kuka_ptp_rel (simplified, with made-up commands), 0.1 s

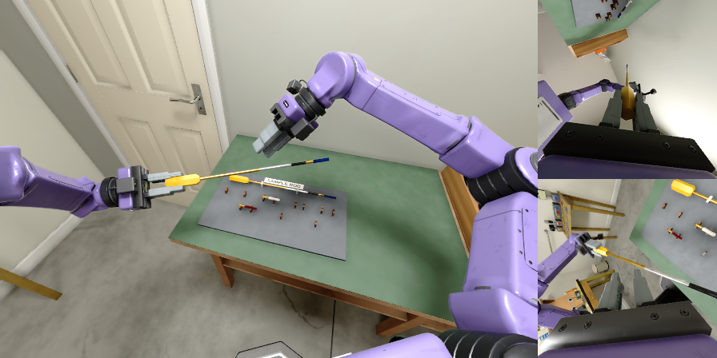R joints 101 51 97 96 105 85 8, 511 -86 326, -1 71 -70, 23 -68 -69, 24. L joints 132 2 -12 98 132 -127 -132, 512 123 257, 1 -100 0, 86 0 51, 22. Torso joints 773. Base. Head -12 47. Camera 128 -17 639, 67 -14 -73, -21 -98 0

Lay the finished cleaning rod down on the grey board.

R: PTP_REL {A1 -1.26, A2 -1.11, A3 0.23, A4 0.91, A5 -0.94, A6 -2.16, A7 -9.24}
L: PTP_REL {A1 -0.29, A2 -0.28, A3 0.13, A4 0.37, A5 0.11, A6 0.18, A7 -0.71}
L: GRIP(0.4)
